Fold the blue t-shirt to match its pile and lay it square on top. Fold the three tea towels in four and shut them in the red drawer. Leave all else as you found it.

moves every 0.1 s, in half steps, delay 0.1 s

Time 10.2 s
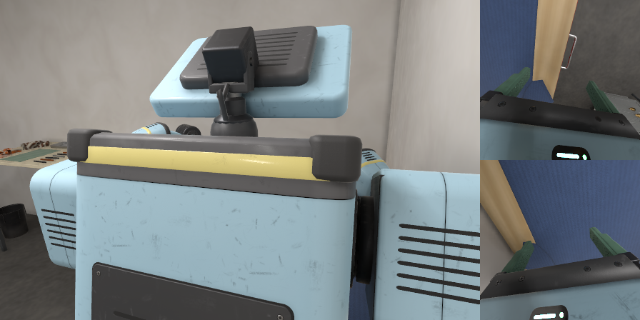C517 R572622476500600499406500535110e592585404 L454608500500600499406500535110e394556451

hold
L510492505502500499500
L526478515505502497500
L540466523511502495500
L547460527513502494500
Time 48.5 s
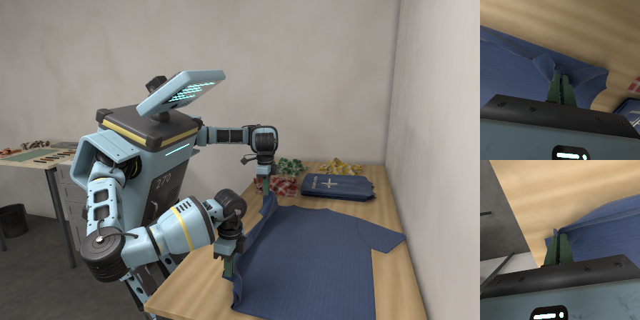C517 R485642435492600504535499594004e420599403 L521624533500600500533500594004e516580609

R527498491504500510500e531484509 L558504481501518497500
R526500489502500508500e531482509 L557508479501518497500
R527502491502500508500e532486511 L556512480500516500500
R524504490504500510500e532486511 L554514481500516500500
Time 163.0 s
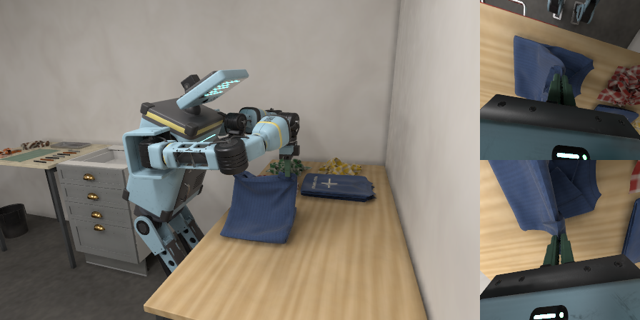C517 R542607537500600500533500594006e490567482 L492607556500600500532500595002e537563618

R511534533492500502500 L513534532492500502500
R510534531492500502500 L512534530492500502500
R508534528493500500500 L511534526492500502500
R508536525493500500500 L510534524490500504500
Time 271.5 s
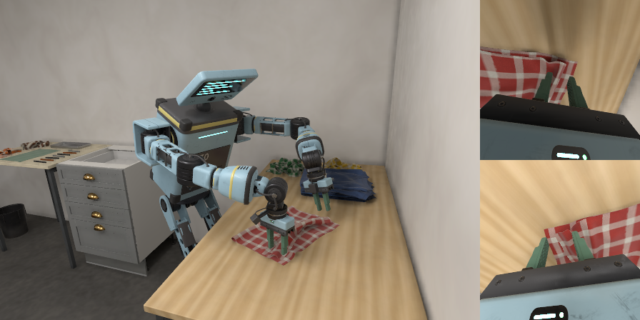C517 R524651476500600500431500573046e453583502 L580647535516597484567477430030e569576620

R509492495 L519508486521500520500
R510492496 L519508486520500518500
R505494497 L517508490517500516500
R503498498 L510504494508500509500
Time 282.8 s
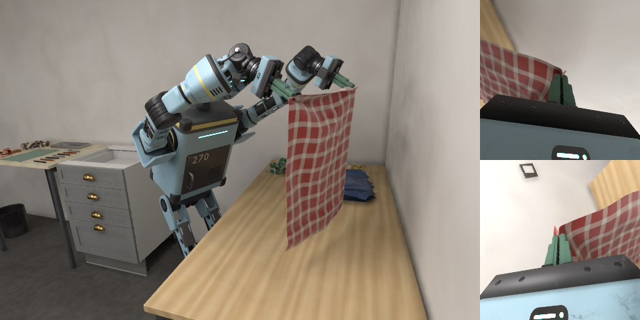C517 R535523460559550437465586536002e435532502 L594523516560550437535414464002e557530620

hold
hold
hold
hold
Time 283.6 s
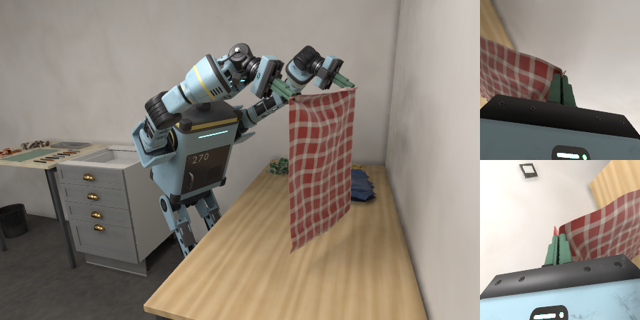C517 R535523460559550437465586536002e435532502 L594523516560550437535414464002e557530620

hold
hold
hold
hold
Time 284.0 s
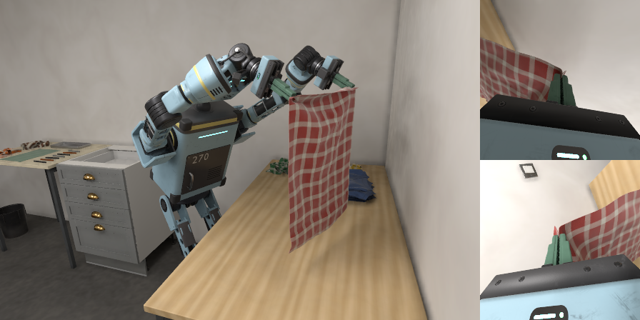C517 R535523460559550437465586536002e435532502 L594523516560550437535414464002e557530620

hold
hold
hold
hold
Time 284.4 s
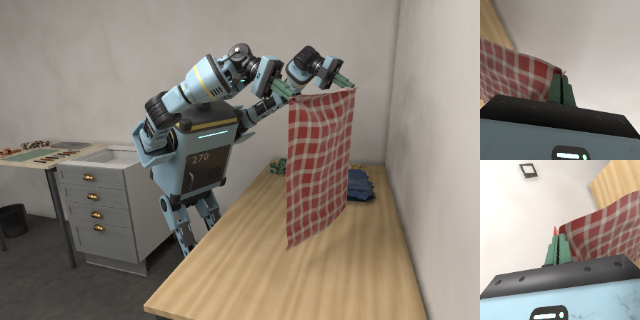C517 R535523460559550437465586536002e435532502 L594523516560550437535414464002e557530620

hold
hold
hold
hold
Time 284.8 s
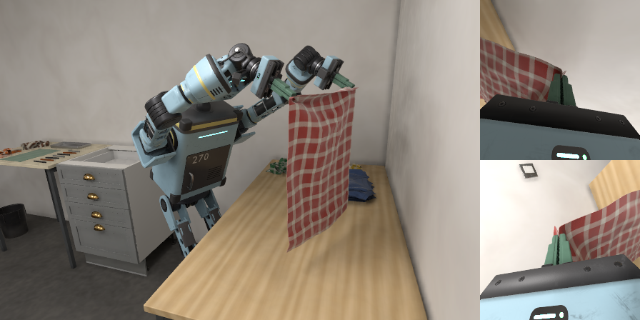C517 R535523460559550437465586536002e435532502 L594523516560550437535414464002e557530620

hold
hold
hold
R500542500 L500542500503500501500e514514515
R500584500503498501500 L499584503e529526524
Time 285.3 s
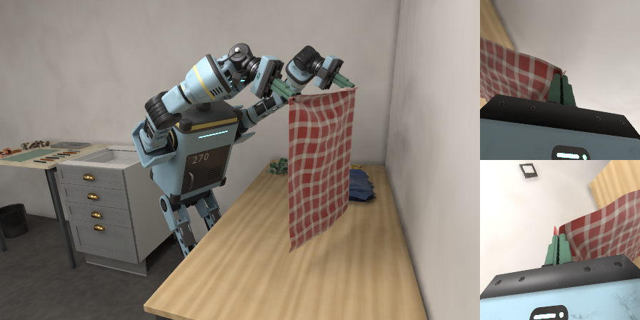C517 R535524460560550437465587536002e433533500 L594524516560550437535414464002e558530621

R499594498504498502500 L500594504502500503500
R495578503505500504500e480526479 L498576508503500505500
R485560514506500506500 L489560516506500506500
R475548525507500507500 L476548526509500506500
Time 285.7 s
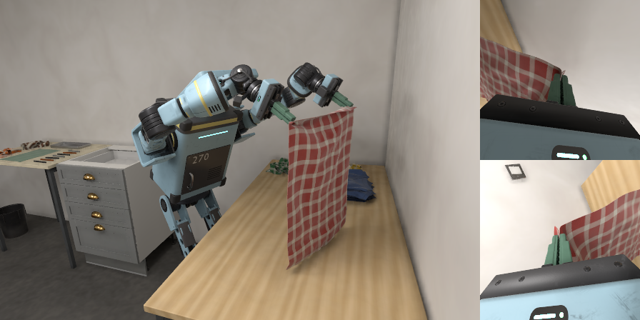C517 R534543461559553439463585539002e428540495 L593543518558554439537416461002e564537626

R461540540510500508500 L461538540510500508500
R451536551511500510500 L451536551511500510500
R451534551511500510500 L450536552509500511500e510496536
R456538548512500512500 L454538547510500513500
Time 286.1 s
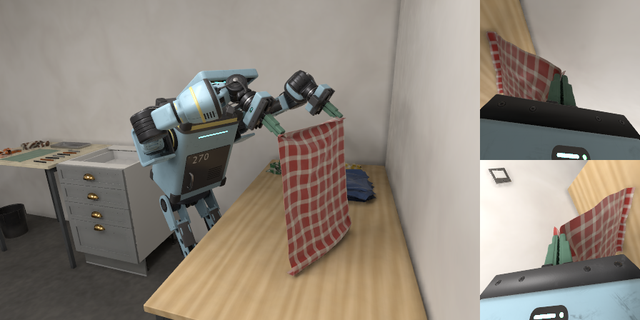C517 R526551469556560442459580543002e423542492 L586551526556560442541420456002e566538631

R459542544512500512500 L458540542512500512500
R460544541512500512500e477506493 L460544541513500511500
R460544541512500512500e476500496 L460542541512500512500
R460542541512500512500 L460540541512500512500
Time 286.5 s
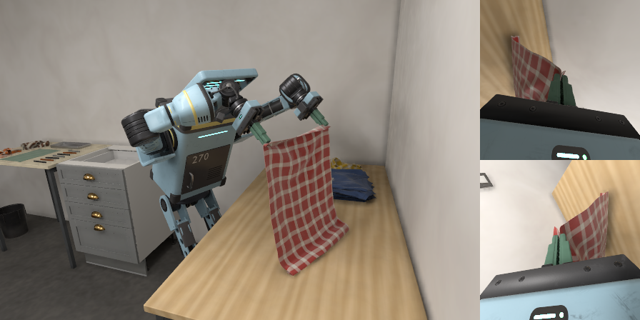C517 R516561480550570448452572550002e415543490 L575561537550570448548428449002e569539639

R462542542512500512500 L461542540512500512500
R461542540512500512500 L461544540512500512500e504502518
R463544539512500512500 L461544540512500512500
R463544539512500512500 L461542540512500512500
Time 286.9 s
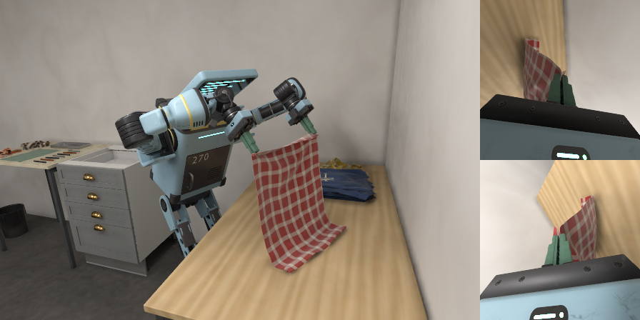C517 R507570489544577455447563556002e411545489 L566570546544578454554437444002e570541643

R461544540513500513500 L462544537512500512500
R463542539512500512500 L462542537512500512500
R463544539512500512500 L463544539515500512500
R463544539513500513500 L463544539515500512500
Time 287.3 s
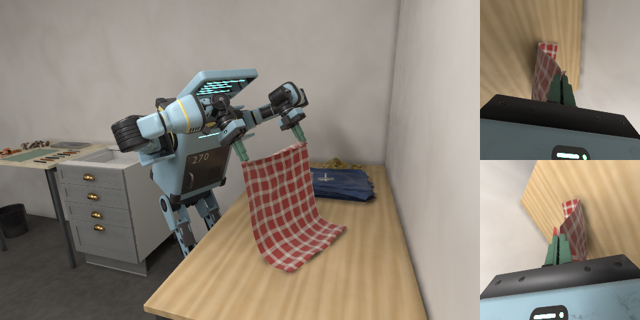C517 R498580498537585462442553561002e409548487 L558579555537585462558447439002e571543645

R463544539513500513500 L463542539513500513500e504508510
R463542539513500513500 L462542537513500513500e504506510
R463542539513500513500 L462542537512500512500e504510507
R463542539515500512500 L463542539513500513500e504512507
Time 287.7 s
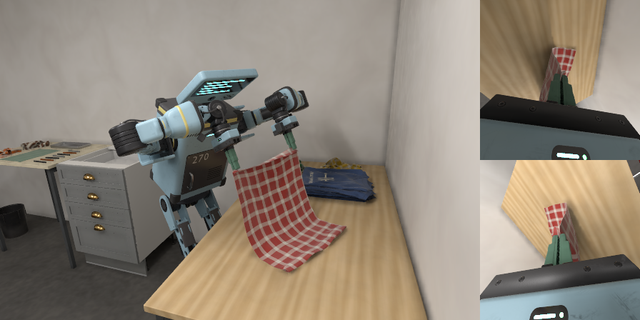C517 R490589507529591470437541566002e407551487 L550589564529591470563459434002e572545647

R463542539515500512500 L461540540513500513500e504512507
R463540539513500513500 L463538539515500512500e504512502
R462538537513500513500 L463538539515500512500e505512504
R463536539513500513500 L460538538514500515500e505514504
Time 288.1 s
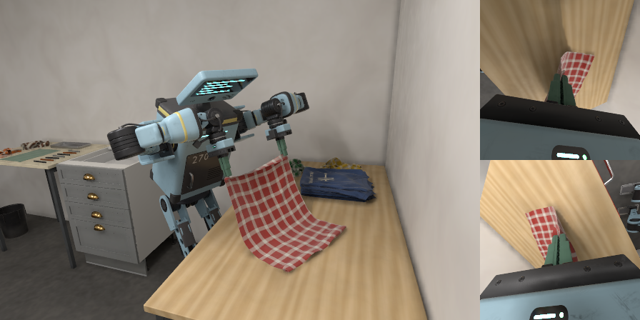C517 R482598516520596479434529569002e406554486 L541598573520596480566472431002e573548649

R463538539516500514500e495508499 L460538538514500515500e503514501
R463538539516500514500 L463536539515500512500e504516500
R463536539515500512500 L463536539515500512500e503514498
R461536540513500513500 L461538540514500515500e505518501
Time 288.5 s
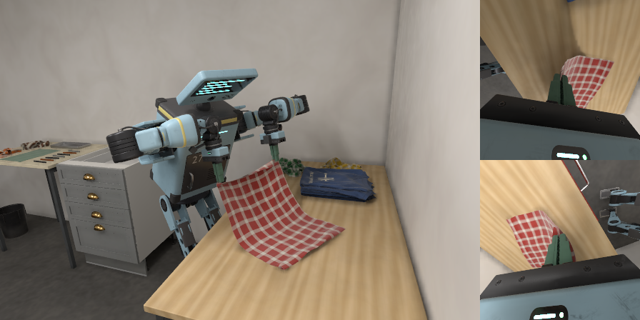C517 R473607524510599490432514572002e405557485 L533606582510599490568486428002e574552649

R463534539514500515500 L462534537514500515500e504512502
R461538540517500516500 L461538540517500516500
R463534539516498514500 L463532539514500515500
R463534539516500514500 L463534539514500515500
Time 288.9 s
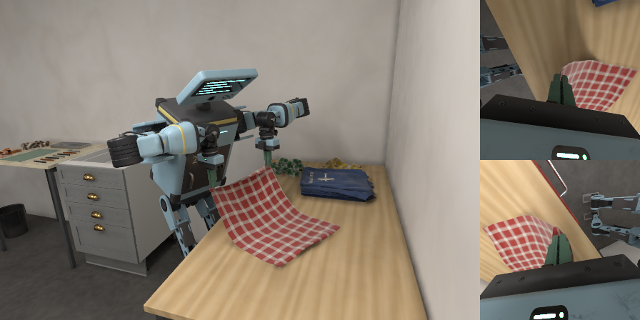C517 R465614533499600501431499572002e405561485 L524614590499600501569502428002e575555649

R461532540516500514500 L461534540516500514500
R463532539514500515500 L461534540516500514500
R463532539515500517500 L462532537517500516500
R464530536516500514500 L465528535514500515500
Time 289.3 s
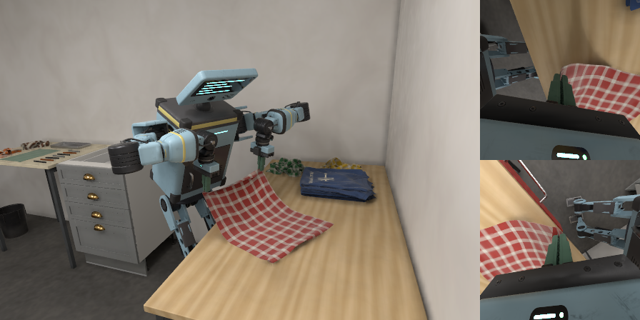C517 R456621542488599512432483571002e405567484 L516621599489599513568517429002e576561648

R479518522510500508500 L479516522508500509500
hold
L500500500
hold
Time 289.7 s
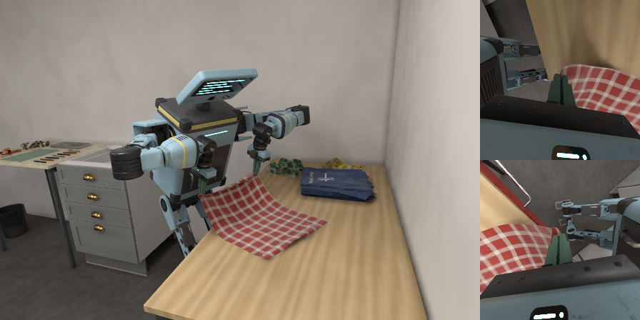C517 R452625546483597518433476570002e405569484 L512624603483597518567525430002e576563648

L500500500
hold
R502496496 L503496498
R514484484495500496500 L516486483495500496500e498484501
R524472471490500492500e498472501 L528474469492502491500e499476498
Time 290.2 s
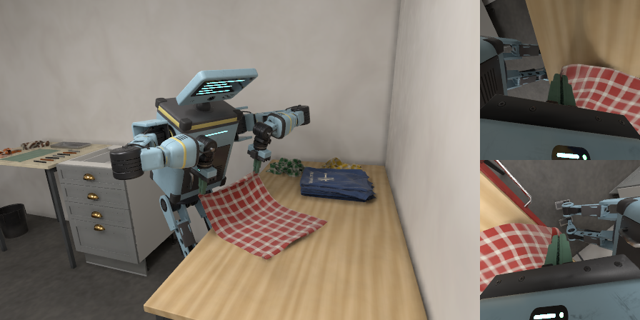C517 R454623545484597516433477570002e405568484 L513623602484597516568523430002e576562648

R530470465488500488500 L533472466491502489500e497476499
R534474463488500488500 L535474465489500490500
R534478463489500490500 L535480465489500490500
R535482462489500490500 L535484462488500488500
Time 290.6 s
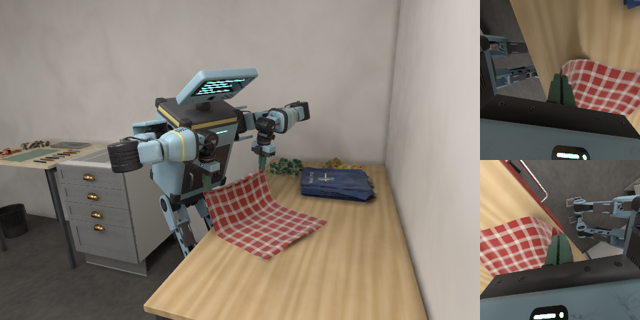C517 R461617537492599508431489572002e404563484 L521617594492599509568512428002e575558648

R537486461489500490500 L539486460488500488500
R537488461489500490500 L539486460489500490500
R538488458489500490500 L539488460489500490500
R538488458489500490500 L539490460491500489500
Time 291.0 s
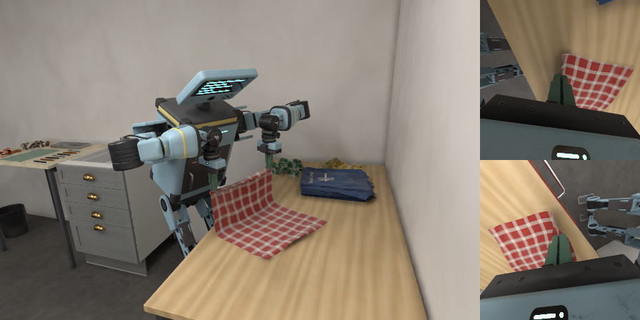C517 R468615529499600501431498572002e405562485 L528615586499600501569502427002e575557648

R538492458488500488500 L539492460491500489500e496488490
R538496458488500488500 L539496460488500488500
R536500459489500490500e502498499 L539500460488500488500
R536502459489500490500e505494501 L540504462489500490500
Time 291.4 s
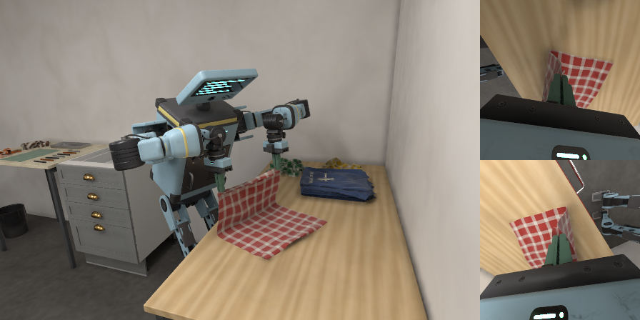C517 R477613518507599492431511572002e406562485 L538614576508599493568489428002e575555646

R539506460488500488500 L540508462488500488500
R539512460488500488500 L538512463488500488500
R537516461488500488500 L537516461488500488500
R535518462488500488500 L537518461488500488500
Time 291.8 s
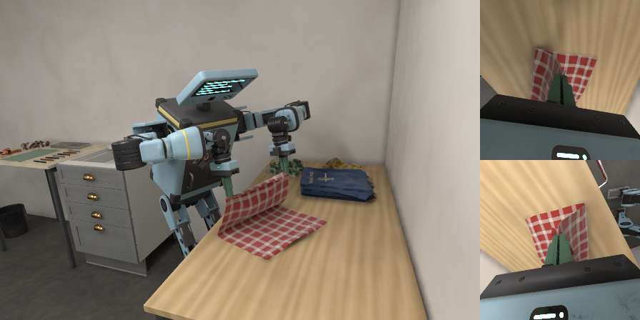C517 R486616509516597484433522570002e408563485 L546616567516598484567478429002e575558644

R535520462488500488500 L536520464488500488500
R534522463488500488500 L535522465488500488500e501508495
R532524464488500488500 L536524466489500490500
R532526464489500490500 L534524467489500490500
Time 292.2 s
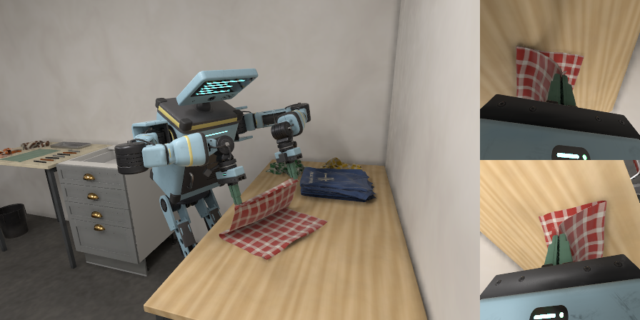C517 R493620502523595477435533568002e409565485 L553620560523595477565468431002e575559642

R531530467489500490500 L532530469489500490500
R531532467489500490500 L532534469489500490500
R530538468489500490500 L531540470489500490500
R528542469490500492500e510518501 L531542470489500490500
